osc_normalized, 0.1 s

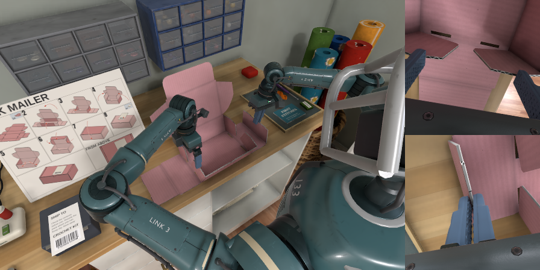R 470 -193 85, 0 16 -99, -1 99 16, 5. L 465 128 101, -2 -1 -100, -100 -1 2, 108. Base. Camera 29 325 706, 59 -34 -73, -53 -84 -4

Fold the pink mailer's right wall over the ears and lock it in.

[-0.004, -0.020, 0.002, -0.079, -0.005, -0.002, 1.00, 0.000, 0.000, 0.000, 0.000, 0.000, 0.000, -0.96, 0.000, 0.000, 0.000]
